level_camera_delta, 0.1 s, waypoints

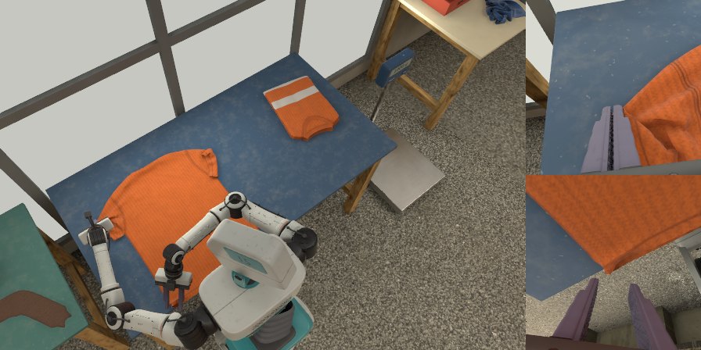R -302 1639 331, -8 84 -54, 99 0 -14, 42. L -684 1655 682, -40 75 53, 80 0 60, 2. Base. Camera 1684, 2 87 49, 100 -3 0

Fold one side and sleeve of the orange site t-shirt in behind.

R500495501500500501500 L500500500500500500498 B500500500
